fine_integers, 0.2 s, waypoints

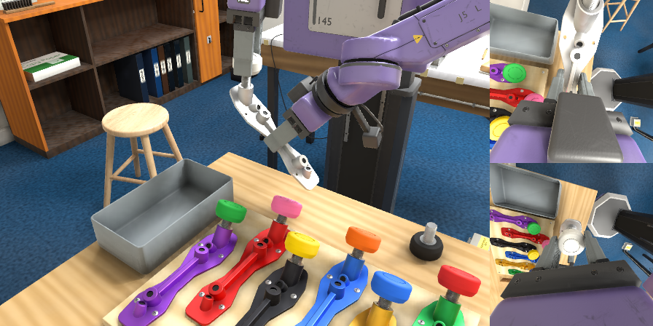R 469 -49 255, 0 -10 -100, -95 -32 3, 47. L 473 17 134, -5 -67 -74, -100 7 0, 30. Camera 1038 318 493, -70 -47 -54, -54 84 -3
46851,-4856,25492,24902,-17776,848,4723,47321,1672,13371,17207,-18433,6661,2977

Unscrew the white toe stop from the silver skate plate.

46810,-4839,25576,28916,-9644,392,4229,47306,1710,13358,17235,-18429,6649,0
